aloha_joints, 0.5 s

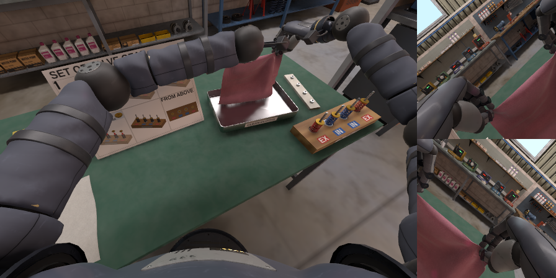R joints 75 44 -59 69 87 -46 -17, 742 -252 216, 33 20 -92, 78 49 39, 0, tips 17 43 122, 22 57 126, 4 52 124, -12 50 122, -28 52 109. L joints 87 1 -82 75 25 -87 81, 675 -72 216, 38 6 -92, -91 -14 -39, 0, tips 16 -42 123, 22 -56 126, 4 -53 124, -12 -49 122, -27 -51 110. Torso joints 689. Base. Head 0 55. Camera 122 0 539, 57 0 -82, 0 -100 0
[1.510, 0.011, -1.437, 1.317, 0.444, -1.523, 1.413, 0.00, 0.016, -0.042, 0.123, 0.022, -0.056, 0.126, 0.004, -0.053, 0.124, -0.012, -0.049, 0.122, -0.027, -0.051, 0.110, 1.306, 0.763, -1.028, 1.201, 1.513, -0.811, -0.293, 0.00, 0.017, 0.043, 0.122, 0.022, 0.057, 0.126, 0.004, 0.052, 0.124, -0.012, 0.050, 0.122, -0.028, 0.052, 0.109, 0.689, 0.000, 0.000, 0.000, 0.002, 0.960]

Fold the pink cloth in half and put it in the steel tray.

[1.464, 0.019, -1.440, 1.388, 0.442, -1.562, 1.444, 0.00, 0.017, -0.055, 0.118, 0.020, -0.045, 0.122, 0.004, -0.051, 0.123, -0.012, -0.049, 0.122, -0.027, -0.051, 0.110, 1.252, 0.835, -1.040, 1.315, 1.477, -0.802, -0.221, 0.00, 0.017, 0.053, 0.118, 0.021, 0.046, 0.122, 0.004, 0.051, 0.123, -0.012, 0.051, 0.122, -0.027, 0.053, 0.109, 0.689, 0.000, 0.000, 0.000, 0.004, 0.959]
